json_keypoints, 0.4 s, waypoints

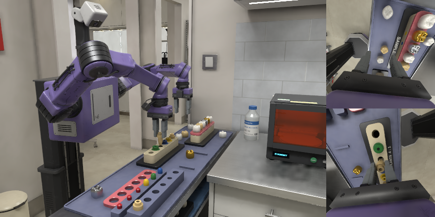R 401 -25 107, 0 0 -100, -98 18 0, 26. L 428 289 138, 0 0 -100, 98 -18 0, 55. Base. Camera 716 -1052 445, -28 94 -21, 96 28 -1
{"right": {"points": [401.0, -25.4, 227.2, 423.5, -29.4, 107.2, 378.5, -21.2, 107.2]}, "left": {"points": [427.5, 289.5, 258.3, 464.4, 282.6, 138.4, 390.6, 296.1, 138.3]}, "base": [0.0, 0.0, 0.000]}

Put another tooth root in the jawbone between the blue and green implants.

{"right": {"points": [400.5, -25.5, 223.0, 410.2, -27.2, 103.0, 390.6, -23.6, 103.0]}, "left": {"points": [427.5, 289.7, 258.2, 464.5, 282.7, 138.3, 390.7, 296.2, 138.2]}}
